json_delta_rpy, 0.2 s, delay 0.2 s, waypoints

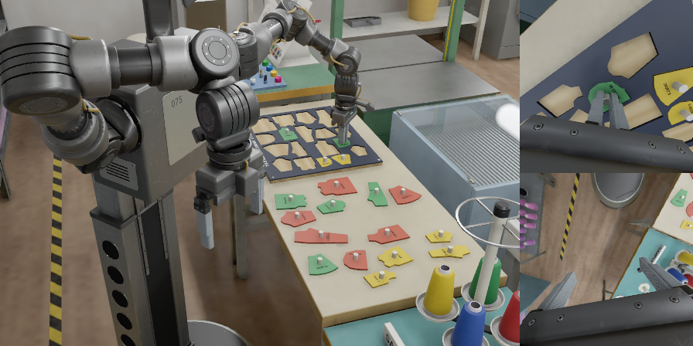R 439 -295 435, 0 0 -100, 13 99 0, 110. L 171 723 29, 0 0 -100, 5 -100 0, 11. Base. Camera 910 -931 1033, -46 71 -54, 84 54 -1

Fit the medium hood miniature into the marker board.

{"right": {"position": {"x": 0.1, "y": 0.0, "z": -0.1}, "rotation": {"roll": -0.2, "pitch": 0.0, "yaw": 0.0}}, "left": {"position": {"x": -0.2, "y": -0.2, "z": -0.5}, "rotation": {"roll": 0.2, "pitch": 0.0, "yaw": 0.6}, "grip": 0.00}, "base": {"forward": 0.1, "left": 0.0, "turn_left": 0.0}}
